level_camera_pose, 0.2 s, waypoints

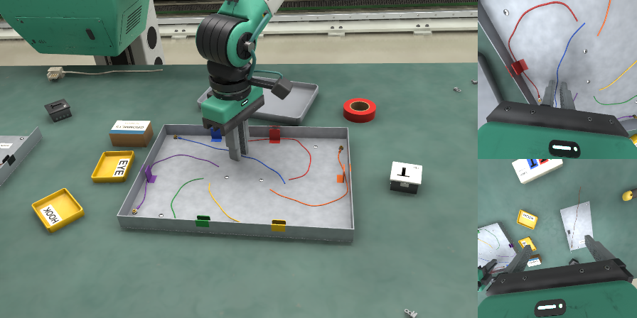R -450 270 577, 0 100 0, -97 0 25, 110. L -40 476 637, 1 100 -1, -61 0 -79, 12. Camera 490, -5 61 79, 100 8 0
R387568394500600500403500525110 L490619409501600499439500421012

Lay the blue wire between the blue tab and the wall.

L490619409501600499439500421000
